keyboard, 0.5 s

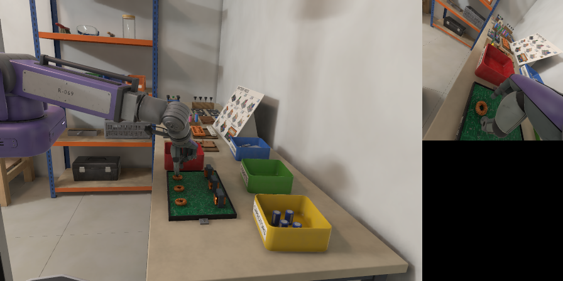R -83 363 873, 1 100 -1, 15 0 99, 24, tips 15 18 122, 15 77 123, 6 36 86, -8 31 78, -18 32 70. Base. Camera 417, 2 28 96, 100 -6 0

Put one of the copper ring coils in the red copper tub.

> a4 f24 w3 q1 x1
